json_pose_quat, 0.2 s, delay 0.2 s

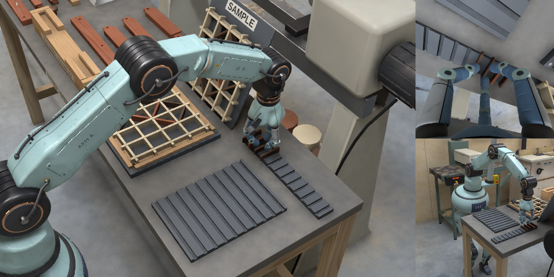R 608 -14 63, -1 -1 -100, 5 100 -1, 21, tips 0 -19 147, 16 9 147, -16 9 147. Base. Camera -65 -781 1092, 38 59 -71, 84 -55 -1
{"arm": {"position": [0.608, -0.014, 0.063], "rotation": [0.003, -0.027, -1.000, 0.003], "gripper": 0.021, "thumb": [0.000, -0.019, 0.147], "index": [0.016, 0.009, 0.147], "middle": [-0.016, 0.009, 0.147]}, "base": [0.000, 0.000, 0.000]}

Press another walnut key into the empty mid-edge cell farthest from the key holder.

{"arm": {"position": [0.622, -0.025, 0.051], "rotation": [0.003, -0.006, -1.000, 0.003]}}
